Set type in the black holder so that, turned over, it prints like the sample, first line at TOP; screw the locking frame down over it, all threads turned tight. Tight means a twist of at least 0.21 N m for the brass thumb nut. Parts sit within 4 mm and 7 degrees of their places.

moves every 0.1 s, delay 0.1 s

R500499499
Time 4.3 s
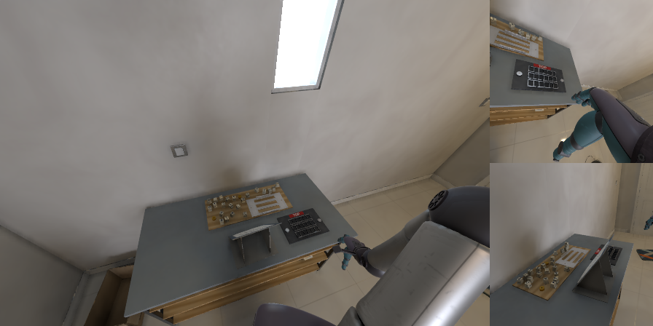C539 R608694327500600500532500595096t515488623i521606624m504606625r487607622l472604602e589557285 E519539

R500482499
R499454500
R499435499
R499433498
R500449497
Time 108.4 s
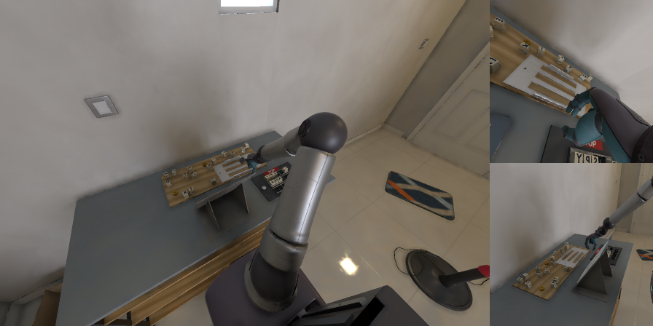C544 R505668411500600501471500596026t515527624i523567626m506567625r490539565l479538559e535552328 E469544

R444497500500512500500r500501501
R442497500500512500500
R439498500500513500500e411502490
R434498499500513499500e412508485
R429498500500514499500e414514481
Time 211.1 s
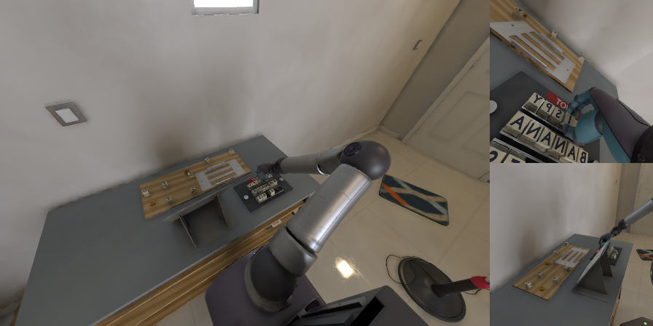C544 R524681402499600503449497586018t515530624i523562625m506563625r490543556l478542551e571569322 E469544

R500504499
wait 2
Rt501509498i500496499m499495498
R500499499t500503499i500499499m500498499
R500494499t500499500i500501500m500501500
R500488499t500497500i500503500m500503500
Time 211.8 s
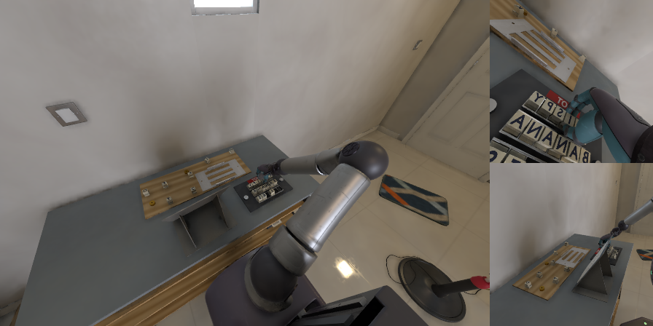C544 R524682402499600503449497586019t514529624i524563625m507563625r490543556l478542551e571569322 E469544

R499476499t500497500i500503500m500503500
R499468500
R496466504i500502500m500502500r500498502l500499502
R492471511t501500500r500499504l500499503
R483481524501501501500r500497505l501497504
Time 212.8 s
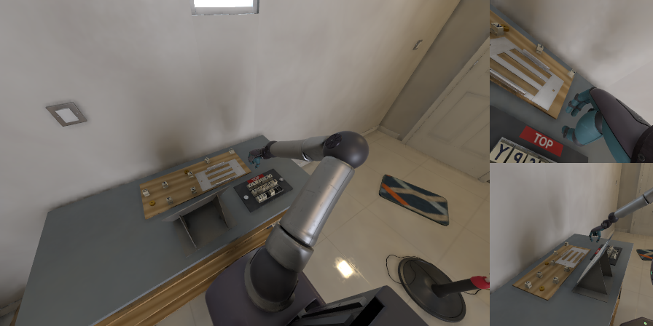C544 R509668424496600506451493587026t515526624i524567625m507567625r490540565l478539558e559568333 E469544

R451500568504504502500
R451501568504503501500r500500501
R452503567504503501500e453541542
R453504565505503501500
R459505557504503501500
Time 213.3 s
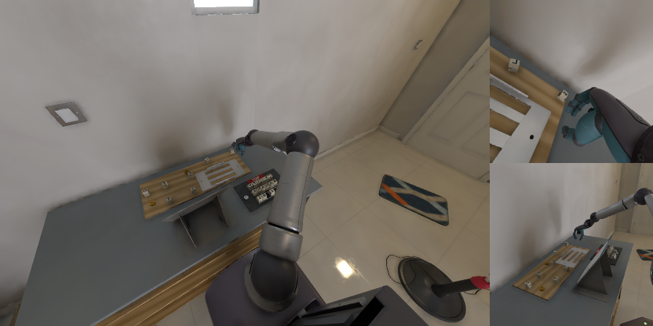C544 R489669453494599510455488589026t515526624i524567625m507567625r490540566l478540559e539583352 E469544

R467505546504503501500
R478504531
R487503518
R494501508
R498500503
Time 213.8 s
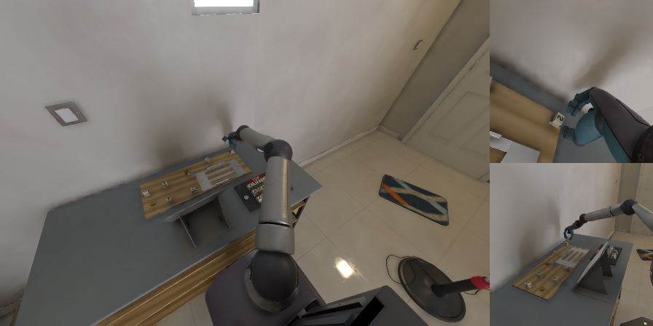C544 R479671467494599513458485589026t515526624i524567625m507567625r490540566l478540559e528595358 E469544

hold
hold
hold
R497503502501501501500t500496500i500504500m500504500
R495506504
R493513506
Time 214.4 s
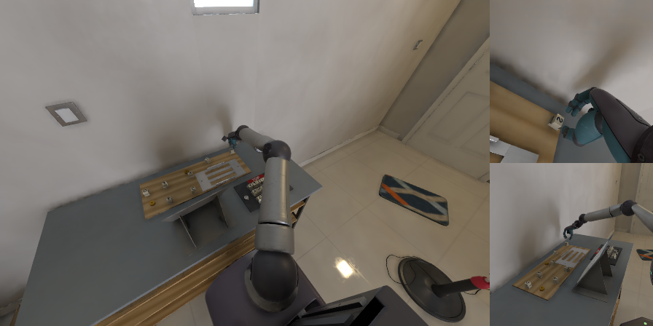C544 R479672468493599514458484589029t515525624i524569625m507569625r490540566l478540559e527597359 E469544

R494517506500501500500
R496521504
R498521502
R500518500501501500500
R501512499
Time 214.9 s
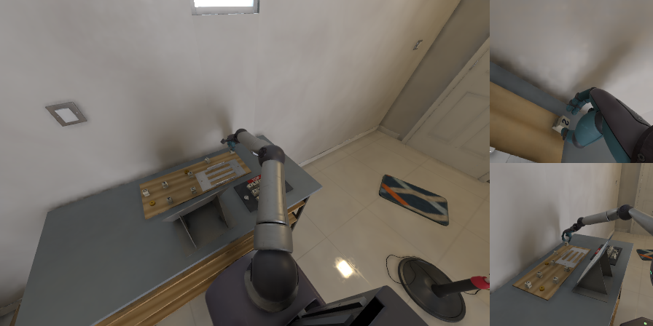C544 R477680470493599514459484590034t515522624i524571625m507571625r490540566l478540559e524604361 E469544

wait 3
R500499499
hold
hold
Rt500505500i500496500m500495500
R500500499
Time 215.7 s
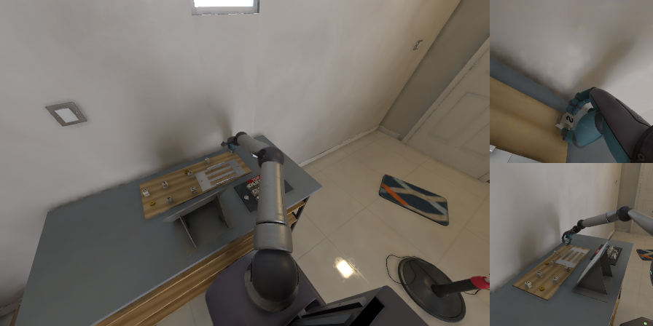C544 R477682470493599515460484590034t515523624i524571625m507571625r490540566l478540559e524604361 E469544

Rt500505500i500496500m500495500
R500501499t500504500i500496500m500495500
Rt500504500i500496500m500495500
R500497499t500499500i500496500m500499500
R500490499t500502500i500499500m500499500
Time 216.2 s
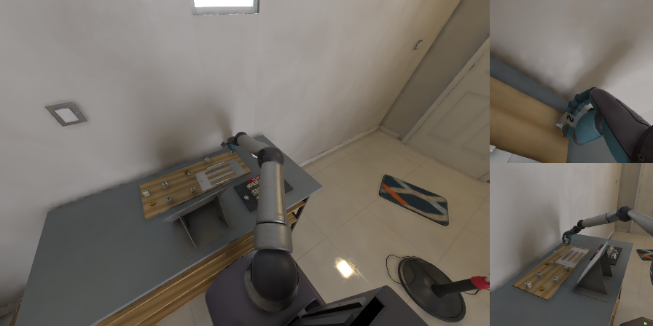C544 R477683470493599515460483590022t515528625i524565625m507564626r490540566l478540559e524605361 E469544

R500482499t501507498i500498499m499497498r500500499l501500499
R500472499t501513497i499497499m499494498r500500497l501500497
R501466498t501514496i499495498m500494497
R504466494500502500500i499494499m500493498r500500497
R509470488500505500500r500500497l500500498
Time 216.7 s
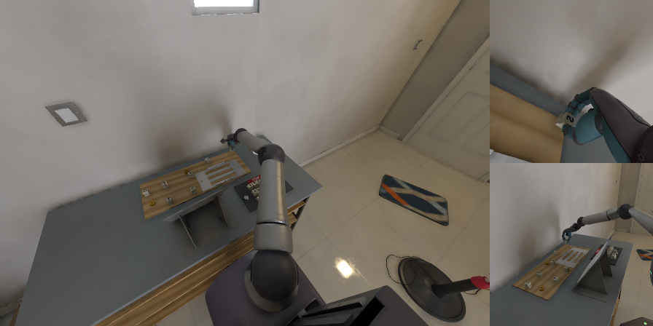C544 R477674470493599515460483590020t515529624i523564625m506564625r490540563l479540557e524598359 E469544

R519479476500511500500l500500498
R528486465500517500500i499494498r500500497l500501498
R539493453499523500500r500500497l501501498e474430468
R546497446499527500500e453434463
R551499442499530499500r500501497l500501498e436444460
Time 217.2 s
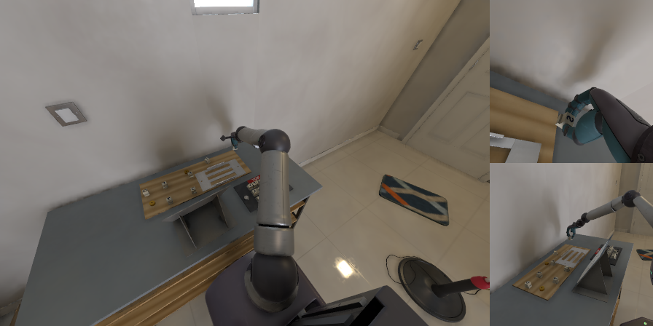C544 R487667458496599516479484596020t515529624i523564625m506564625r490540559l479541554e518572349 E469544

R552498441499531499500e426458460
R554497440500531499500
R555497439500532500500r499501499l500501498
R556497437500533499500
R556497437500534499500
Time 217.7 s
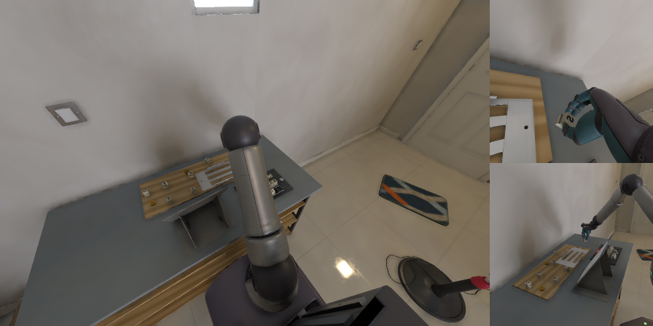C544 R509667433503599515523484596020t515529624i523564625m506564625r490541557l478542551e489560333 E469544

R556499436500534499500r500502499
R556501436500534499500
R555503437499533499500
R554505438499532499500
R549506444499529499500
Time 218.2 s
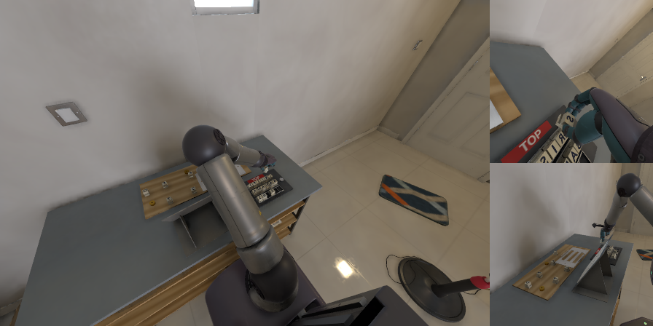C544 R533667406510599513565484574020t515529624i523564625m506564625r490543556l478542550e473561324 E469544

R542507451499525499500
R530507464499518499500
R520505477499512500500
R510506488
R505507495
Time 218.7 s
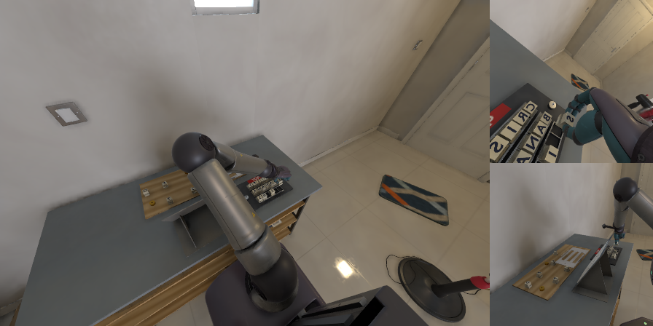C544 R547670390513599509584484552020t515529624i523564625m506564625r490543556l478542550e469565325 E469544

R502508498
R501507499
R501505500
R500504500
hold
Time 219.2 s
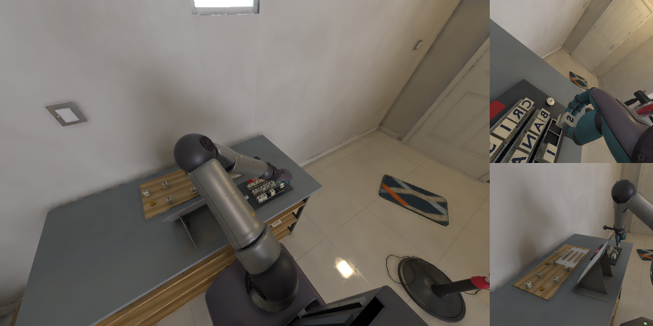C544 R548673389513599508585485551020t515529624i523564625m506564625r490543556l478542550e469567327 E469544

Rt499512497
hold
hold
R500504499499500500500
R500508500497499500500
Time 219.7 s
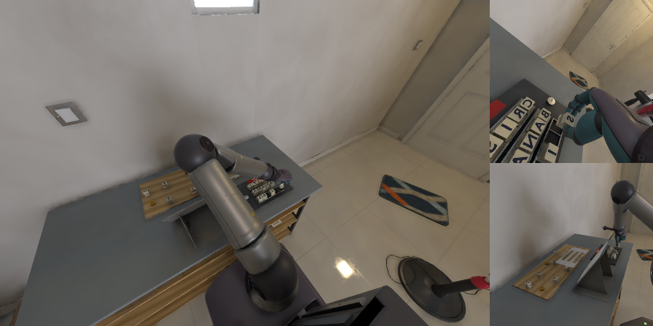C544 R548673389513599508585485551020t514529624i523564625m506564625r490543556l478542550e469567327 E469544

R500513500
R501514500
R501513499
R501511499t501513497i500495499
R501509499
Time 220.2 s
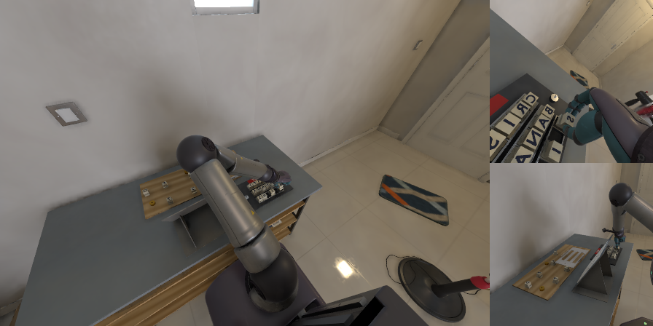C544 R548678389513599505584486552020t514529624i523563625m506564625r490543556l478542550e469571330 E469544

R501509499
R500508500
R500507500
hold
R500502499
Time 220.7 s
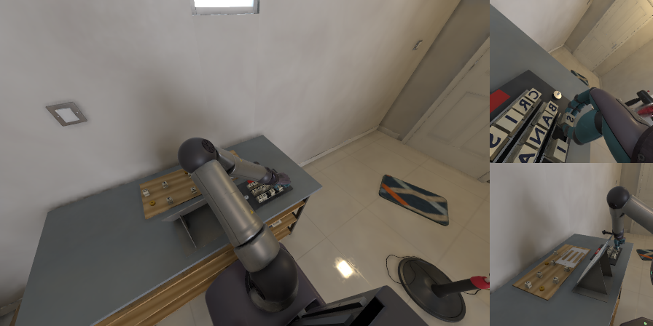C544 R548682389513599505584486552020t514529624i524564625m506564626r490543556l478542550e468574332 E469544

hold
hold
hold
Rt501509498i499496499m500495498
R500498500t500503499i500499499m500498499
R501494500t500499500i500501500m500501500
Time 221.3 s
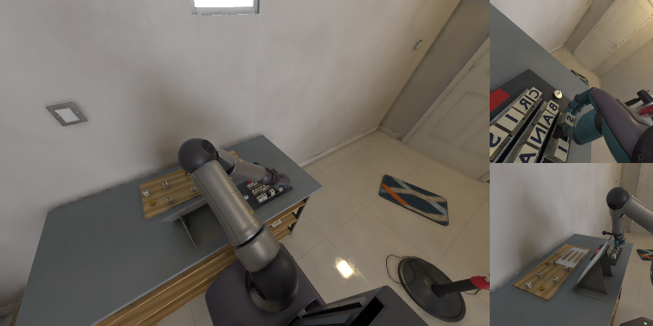C544 R548682389513599505584486552020t514529624i524564625m506564626r490543556l478542550e468574332 E469544

R501487499t500497500i500503500m500503500
R501476499t500495500i500505500m500505500
R500468499
R495467502500497500500t500498500i500502500r500499502l500499501
R488473506500493500500t501500500r500498506l501498505
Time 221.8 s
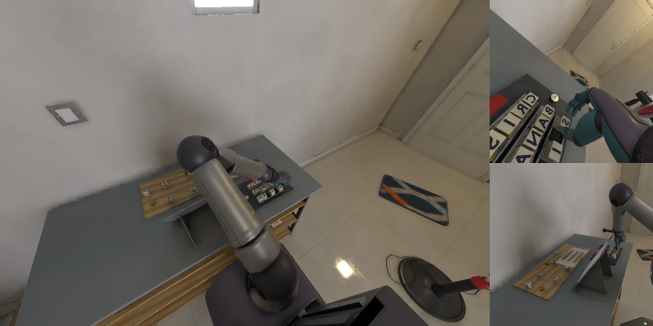C544 R548674389513599506584486552030t514524625i524569625m506569626r490543556l478542550e470566327 E469544

R475482513500485500500r500499504l500498504
R461490520500478500500r500497504l501498506
R446496527500469500500r500498504l500500503
R436499533501463500500l500500503
R429499536501459501500l500500502
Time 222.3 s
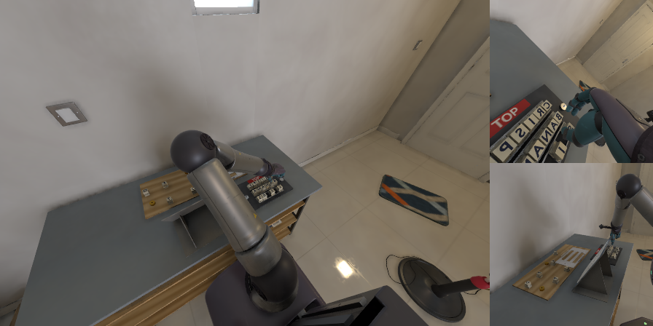C544 R533668397511599509566486574030t515524624i524569625m506570626r490539563l478540557e471560320 E469544

R428499537501458501500r500500502
R427499538501458501500e528488509
R427499538501458501500r500501501l501500501e534491516
R426500538501458501500r500501501e544494523
R429499537500459502500e554496529
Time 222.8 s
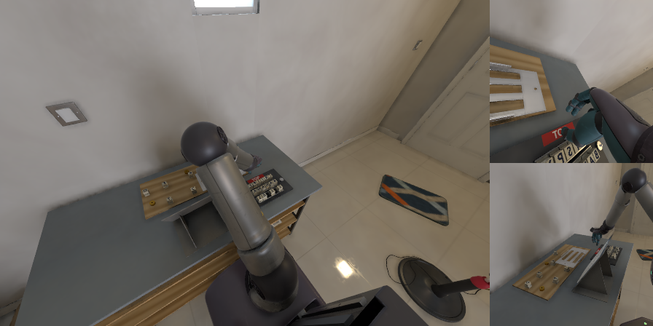C544 R502669413504599514513486598030t515524624i524569625m506570626r490540565l479539559e483555324 E469544

R442498531501465502500e554500528
R456497525501473502500
R466498519501479501500
R470499516500482501500e547510523
R471498517501483501500e545513523
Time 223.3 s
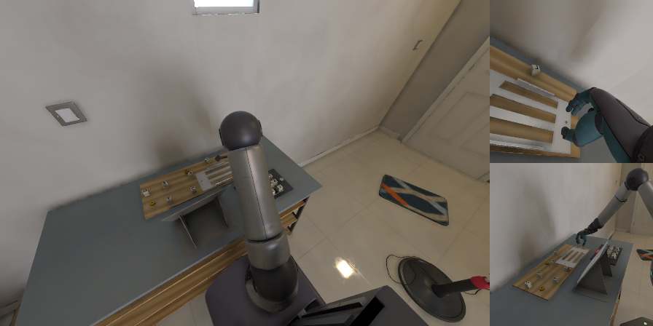C544 R480668424497599514469486594030t515524624i524569625m506570626r490540566l479540559e503556334 E469544

R472498517501484502500e518514518
R472498517501484502500e491515513
R471500515500483501500e474516510
R471501514500483500500e475518510
R468501516500481500500e478522513
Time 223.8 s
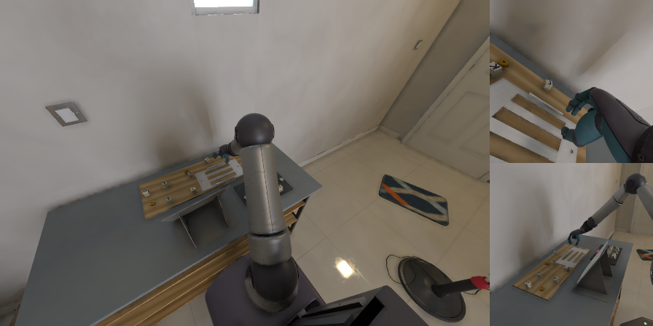C544 R467668431492599513447484584030t515524624i524569625m506570626r490540566l479540559e502562340 E469544

R457502523500475500500e477535521
R446503529500469501500
R445506529500468501500
R453506524500473500500
R469505516500481500500
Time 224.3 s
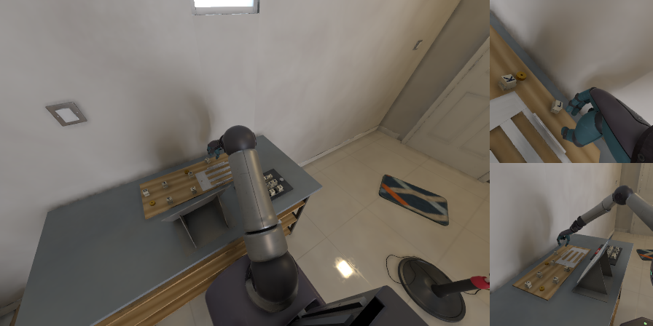C544 R448670442488599509420485558030t515524624i524569625m506570626r490540566l479540559e493581350 E469544

R481502508500489501500
R492501503501495501500
hold
hold
hold
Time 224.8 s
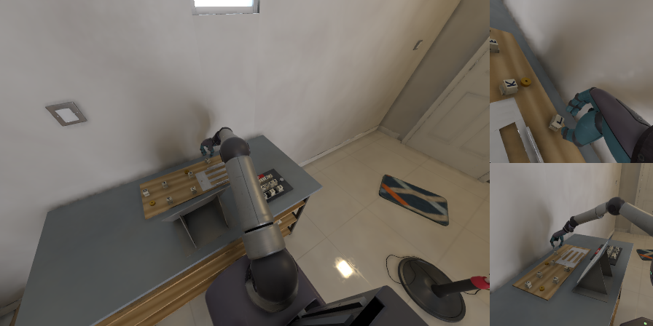C544 R441671445486599508413484546030t515524625i524569625m506570626r490540566l479540559e492588353 E469544

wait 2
R500500499
R497502500
R494506501
R492512501
R492517501499499500500
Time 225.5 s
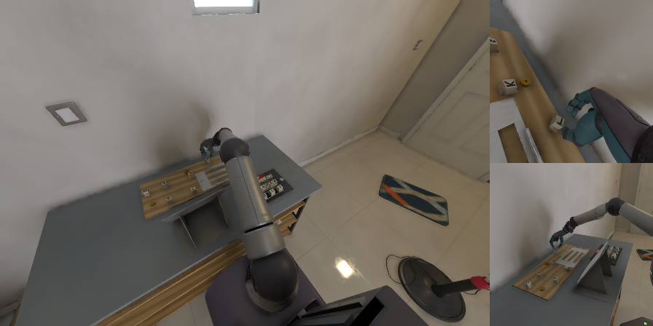C544 R440673445486599508413484546030t515524624i524569625m506570626r490540566l479540559e491590353 E469544

R495521500
R497521500
R500518499
R500512499
R501507499
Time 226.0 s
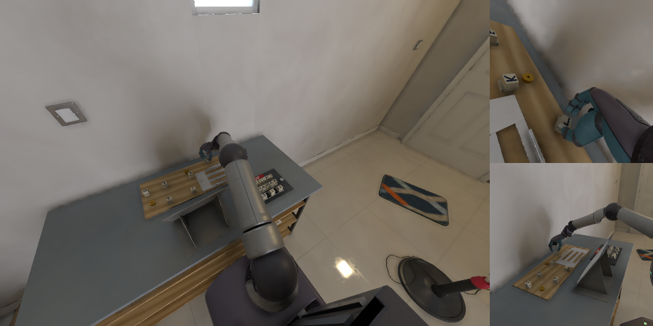C544 R438681445486599506412485546030t515524625i524569625m506570626r490540566l479540559e490597355 E469544

hold
hold
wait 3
Rt500505500i500495500m500494500
R500500499
Rt500505500i500495500m500494500
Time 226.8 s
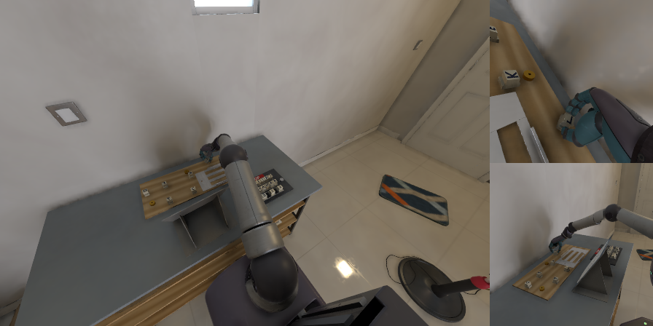C544 R438682446486599507412485546025t515526625i524567625m506567626r490540566l479540559e490598355 E469544

R501501499t500505500i500495500m500494500
R501500499t500500499i500495500m500497500
R501498499t500502499i500499500m500498499
R501491499t501508498i499498499m500497498r500500499l500500499
R501482499t501514496i499497498m499495497r500500497l500500497
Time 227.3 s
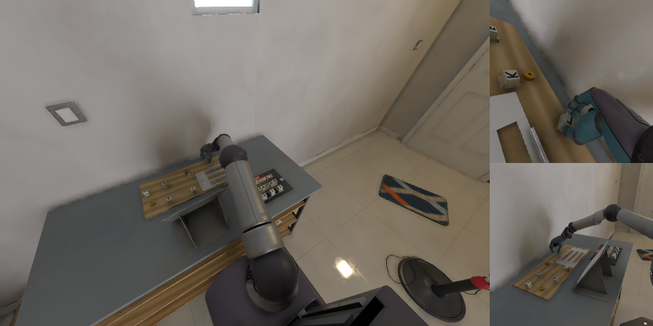C544 R438682446486599506412485546020t515528624i524563626m507562626r490540566l479540559e490597355 E469544

R500472499t501515496i499495498m499494497
R501466498i499494498r500500497e502480493
R505466496501501500500t501512497m500493498r500500497l501500498e504475493
R513470492500502500500l501501498
R526478485500504500500r500500497l501501498
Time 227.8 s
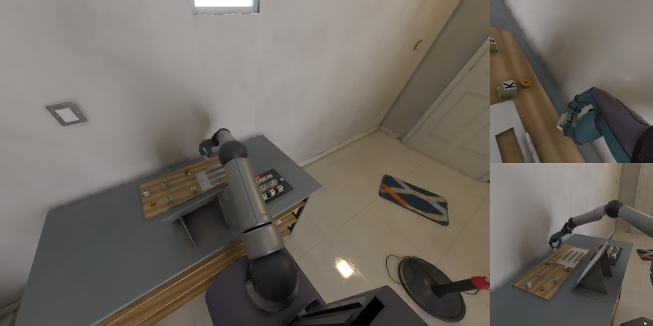C544 R439671445486599507413484546018t515530624i523563625m506562625r490540561l479540556e491588352 E469544

R540486477500506500500r500500497l500500498
R555492469500508500500
R565497462500510500500r500501497l500500498e537451480
R571499458500510500500e542454478
R572500456499511500500e543459477
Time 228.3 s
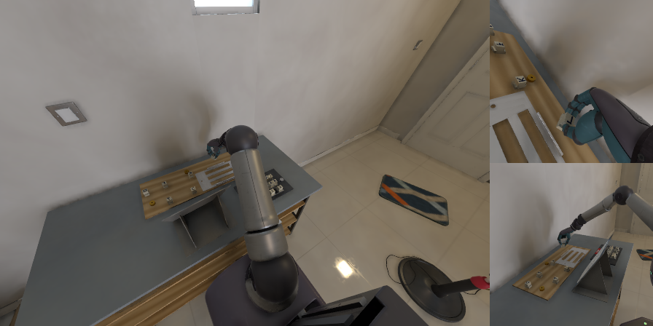C544 R458666434487599509418484555018t515530624i523563625m506562626r491540558l479540553e503568345 E469544

R572499456499511500500r499501499l500501499e541464476
R573500457499511499500e539469475
R573500457500510499500
R573500457500510500500t500513496r500502499l500501499
R573499457499511500500
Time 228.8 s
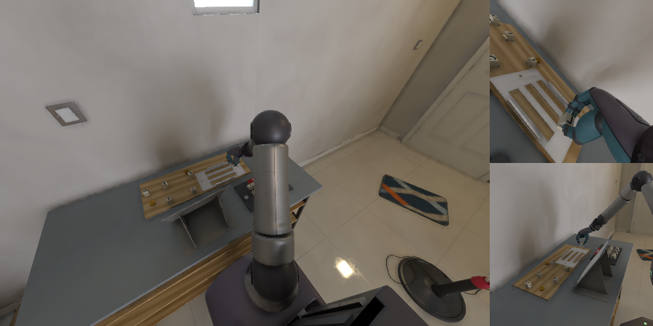C544 R488666417489599511428484567018t515530624i523563625m506562626r490541556l478541552e520554334 E469544

R573500457499511500500
R573501457499511500500
R572502457500511500500
R571504458500511500500
R568505459500510500500
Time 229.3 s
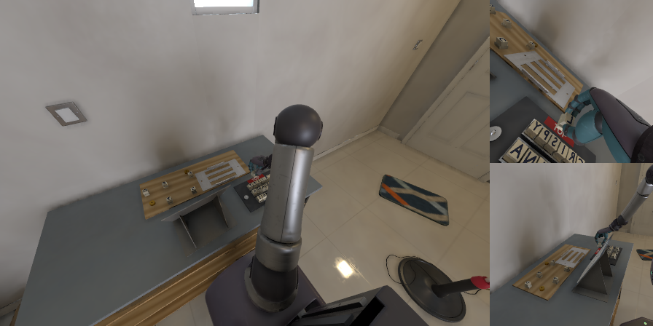C544 R519667399490599513440484578018t515530624i523563625m506562626r490543556l478542551e530548324 E469544

R560507464499509500500e523497488
R549507470499507500500
R534506479499505499500
R520504487
R509505494
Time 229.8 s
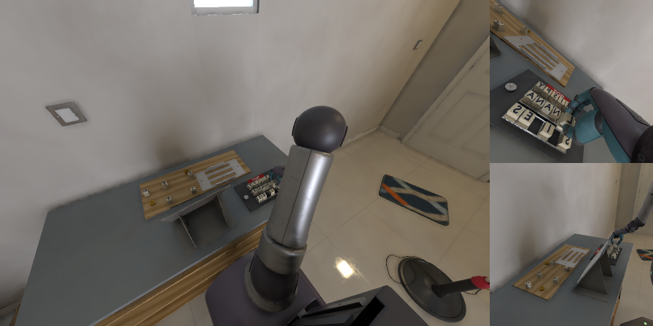C544 R540669386492599513449484584018t515530624i523563625m506562626r490543556l478542551e538547321 E469544

R504507497500501500500
R501507499
R500506500
R499504499
R500503499
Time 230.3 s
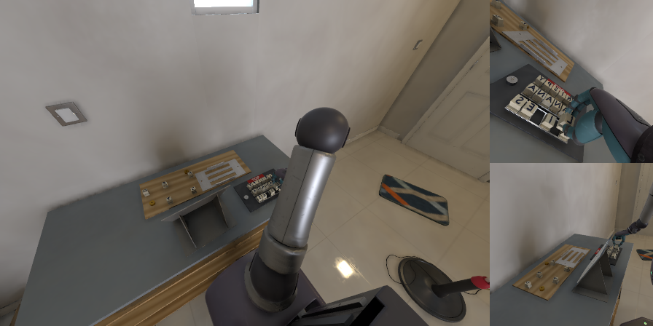C544 R542672386492599513450484585018t515530624i523563625m506562626r490543556l478542551e539549323 E469544

hold
hold
hold
R500503499500498499500
R500506499500497499500
R500510499
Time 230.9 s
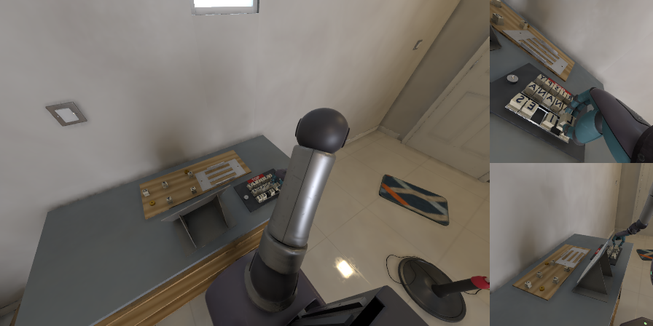C544 R542673385492599513449485585018t515530624i523563625m506562626r490543556l478542551e540550324 E469544

R500511500
R500511499500499500500
R500509499
R500506499
hold
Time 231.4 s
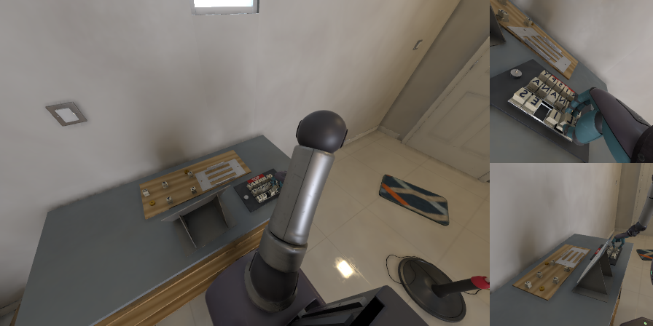C544 R542678385492599513447485583018t515530624i523563625m506562626r490543556l478542551e541552327 E469544

hold
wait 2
R500500499
R500501499
R500502499499501500500
R500503499t500512497m500493497
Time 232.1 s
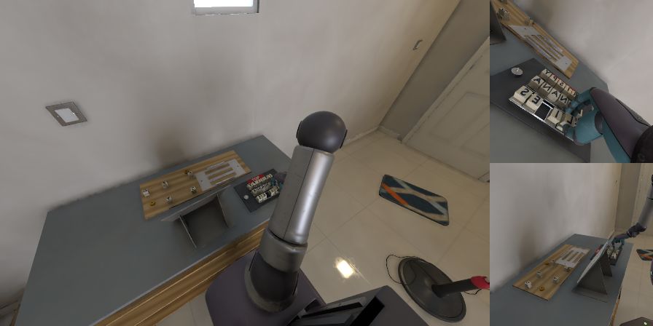C544 R542679385492599512447485584018t515530624i523563625m506562626r490543556l478542551e542553327 E469544

R499504499
R499506499
R500507499
R500507499
hold
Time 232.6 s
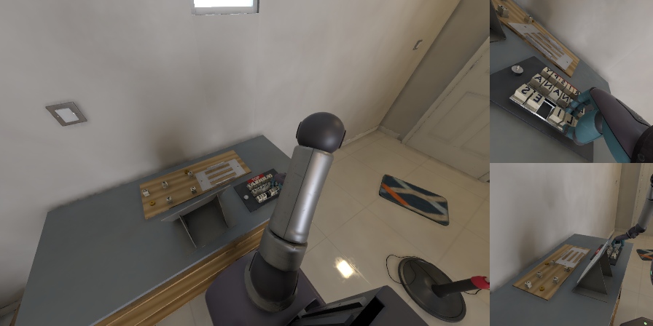C544 R542682385492599512448486584018t515530624i523562625m507562625r490543556l478542551e542554329 E469544

R500502499
hold
hold
R500500499t500506499i500497500m499496499
R500498499t500499500i500499500m500499500
R500494499t500498500i500502500m500502500
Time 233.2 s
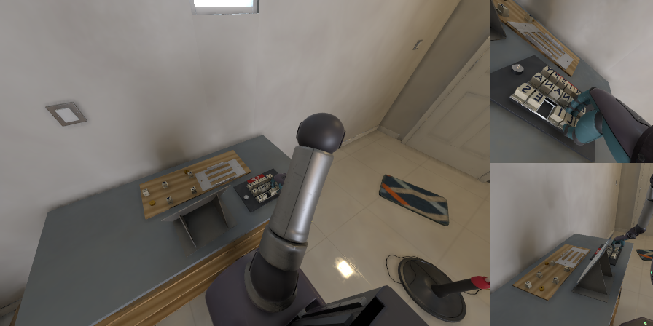C544 R542682385492599512448486584019t515529624i524563626m506563626r490543556l478542551e542555329 E469544

R500488499t500497500i500503500m500503500
R500477499i500503500
R499469499m500503500
R494473501r500498504l500498503
R486483502498500500500i500501500l500499503
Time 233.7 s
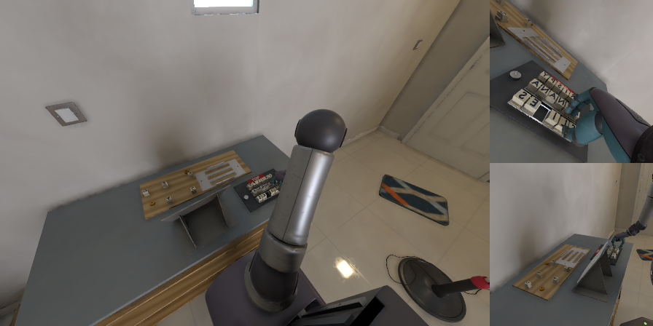C544 R542673386493599512448486584025t515526624i524566625m507567626r490543556l478542551e539549324 E469544

R472491505496499500500r500498507l501498506
R458493507493500499500l500499502
R442492508492500499500r500500504l501498503
R430491508490500498500r500500502l501499503
R423492506490500498500r500500502
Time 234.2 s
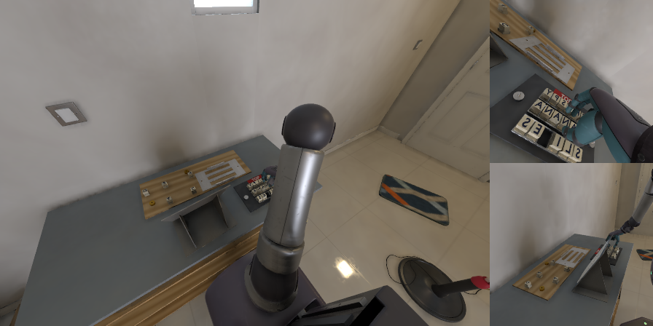C544 R524670388493600502447495585026t515526624i524567625m507567626r490541564l479539557e528546322 E469544

R420492505491500497500r500500502e462493495
R420493502493501497500l500500501
R420494500495501496500
R419495497497502496500
R419497495498502495500
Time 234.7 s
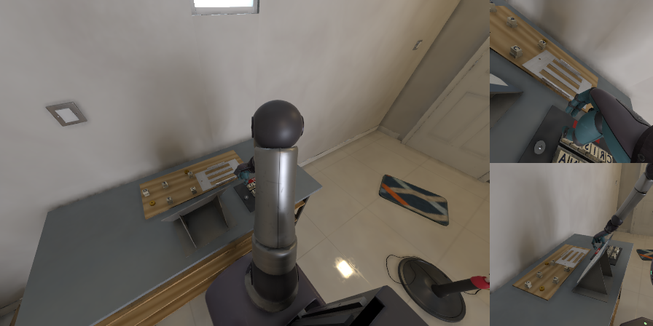C544 R490668389498600492448506585026t515526624i524567625m507567626r490541566l479539559e511544320 E469544

R420498493501502495500
R422499493503502495500
R425500492505502494500e438509479
R429502492506502494500e430514473
R431503492507502494500e423520464
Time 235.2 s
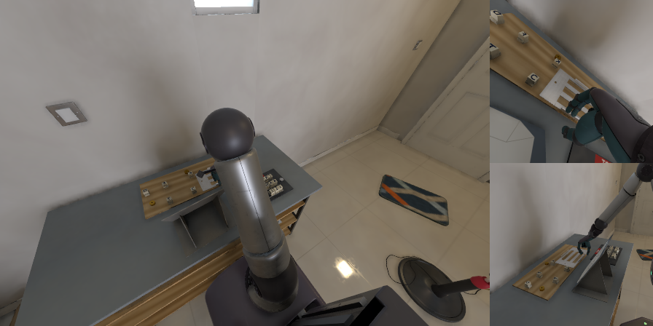C544 R459668387507600495451508587026t515526624i524567625m507567626r490541566l479539559e486546313 E469544

R431505492508502493500e415530454
R433505492509501493500e416539446
R439505493510500493500
R451504494509500494500
R467502496
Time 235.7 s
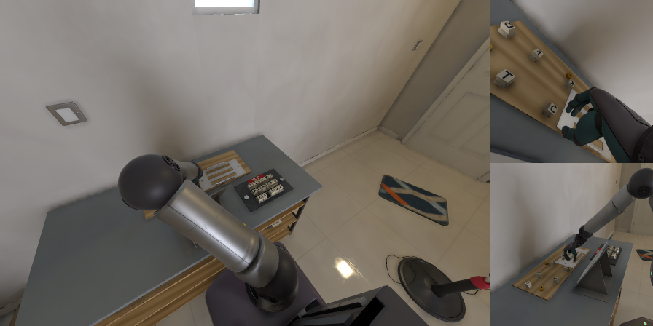C544 R433670385517598507453502588026t515526624i524567625m507567626r490541566l479539559e454561292 E469544

R482501498504500498500
hold
hold
hold
hold
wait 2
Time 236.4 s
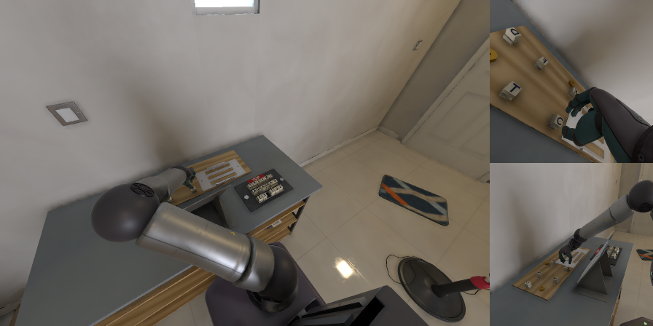C544 R428671384518598510453500588026t515526624i524567625m507567626r490541566l479539559e448566287 E469544

hold
R502499500
hold
R503500501
R502500500
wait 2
R502508502t500498500i500502500m500502500
R502518504500499500500
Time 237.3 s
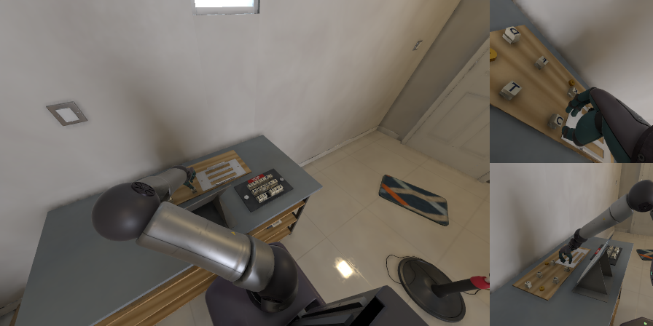C544 R428671385518598510453500588026t515526624i524567625m507567626r490541566l479539559e449566288 E469544

R503526505i500502500
R502527504
R502522502
R502515501
R501507501
